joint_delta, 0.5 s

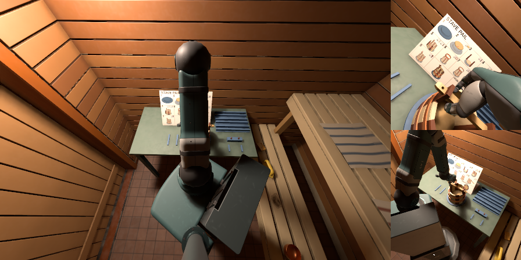R joints 53 34 140 -31 0, 315 -319 994, 0 1 -100, 59 -81 -1, 18, tips 15 23 124, 15 70 126, 7 44 74. Torso joints 807. Base. Head -55 56. Camera -19 114 1746, 32 -46 -83, -82 -57 0

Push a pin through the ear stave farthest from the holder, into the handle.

R563417522560500499t500501500i500500500m500500500 B500500500
